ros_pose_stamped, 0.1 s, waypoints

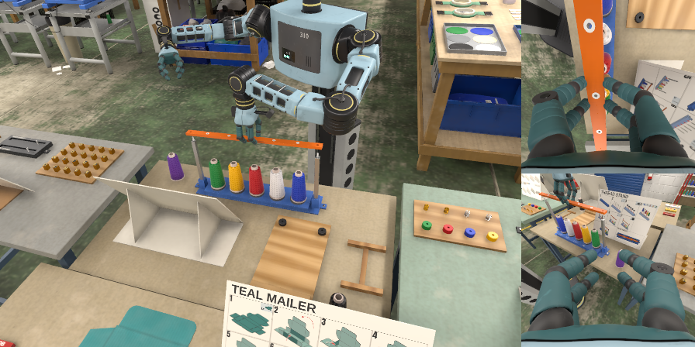R 364 -478 342, 43 81 -40, 88 -47 0, 28, tips 18 -22 131, 19 22 131, -19 22 131, -19 -22 131. L 410 47 273, 0 1 -100, 87 49 0, 17, tips 18 0 128, 19 -34 131, -19 -33 131, -19 0 128. Base. Camera 1032 845 968, -49 -59 -64, -73 68 -7
right_pose: {position: {x: 0.3644, y: -0.4781, z: 0.3418}, orientation: {x: -0.717, y: -0.432, z: -0.469, w: 0.281}}
right_gripper: {position: 0.0279}
right_thumb: {thumb_x: 0.0183, thumb_y: -0.0219, thumb_z: 0.1314}
right_index: {index_x: 0.0186, index_y: 0.0222, index_z: 0.1310}
right_middle: {middle_x: -0.0186, middle_y: 0.0219, middle_z: 0.1309}
right_ring: {ring_x: -0.0186, ring_y: -0.0223, ring_z: 0.1309}
left_pose: {position: {x: 0.4100, y: 0.0469, z: 0.2735}, orientation: {x: -0.503, y: -0.864, z: -0.003, w: 0.003}}
left_gripper: {position: 0.0173}
left_thumb: {thumb_x: 0.0183, thumb_y: -0.0004, thumb_z: 0.1284}
left_index: {index_x: 0.0186, index_y: -0.0339, index_z: 0.1308}
left_middle: {middle_x: -0.0186, middle_y: -0.0332, middle_z: 0.1307}
left_ring: {ring_x: -0.0186, ring_y: 0.0003, ring_z: 0.1283}
base: {forward: 0.0000, left: 0.0000, turn_left: 0.000}

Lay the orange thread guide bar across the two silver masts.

right_pose: {position: {x: 0.3642, y: -0.4771, z: 0.3422}, orientation: {x: -0.716, y: -0.434, z: -0.470, w: 0.281}}
right_gripper: {position: 0.0280}
right_index: {index_x: 0.0186, index_y: 0.0223, index_z: 0.1310}
right_middle: {middle_x: -0.0186, middle_y: 0.0225, middle_z: 0.1309}
right_ring: {ring_x: -0.0186, ring_y: -0.0226, ring_z: 0.1309}
left_pose: {position: {x: 0.4098, y: 0.0473, z: 0.2694}, orientation: {x: -0.508, y: -0.861, z: 0.002, w: 0.002}}
left_gripper: {position: 0.0024}
left_thumb: {thumb_x: 0.0183, thumb_y: -0.0184, thumb_z: 0.1174}
left_index: {index_x: 0.0186, index_y: 0.0040, index_z: 0.1168}
left_middle: {middle_x: -0.0186, middle_y: 0.0042, middle_z: 0.1177}
left_ring: {ring_x: -0.0186, ring_y: -0.0267, ring_z: 0.1073}
base: {forward: 0.0001, left: 0.0006, turn_left: -0.001}
